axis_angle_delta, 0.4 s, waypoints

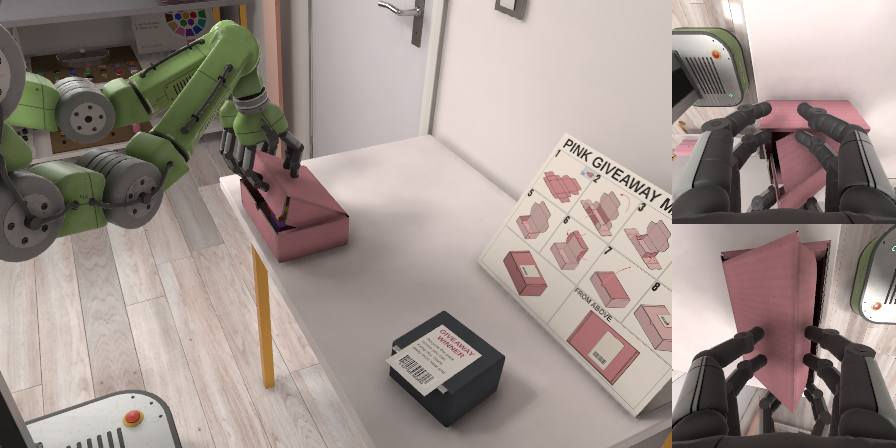R 509 67 867, 24 0 -97, -97 1 -24, 44, tips 19 -29 147, 18 30 147, -18 30 146, -18 -29 147. L 500 191 816, 1 -27 -96, 100 -2 1, 28, tips 18 22 147, 18 -22 147, -18 -23 147, -18 22 147. Base. Camera 179 -847 1434, 37 73 -58, 90 -44 2

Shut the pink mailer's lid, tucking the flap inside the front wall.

right position: -0.8 0.0 -2.4; rotation: -0.03 -1.00 0.00 8.8; gripper: 3.9; index: 0.0 -0.4 0.0; middle: 0.0 -0.5 0.0; ring: 0.0 0.0 0.0
left position: -0.3 0.0 -1.4; rotation: 0.76 0.65 -0.02 1.2; gripper: 2.8; thumb: 0.0 0.0 0.0; index: 0.0 0.0 0.0; middle: 0.0 -0.2 0.2; ring: 0.0 0.0 0.1
base: 0.0 0.0 0.0
